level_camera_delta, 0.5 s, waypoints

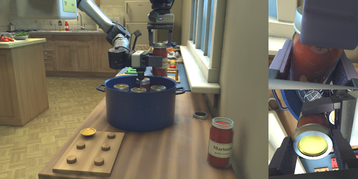R 98 85 928, 0 100 0, -98 0 18, 57. L 100 150 926, 97 0 -23, -23 1 -97, 59. Base. Camera 378, 0 28 96, 100 0 0

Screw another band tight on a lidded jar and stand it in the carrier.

R501500500500507500490 L501499501500496500515 B500500500
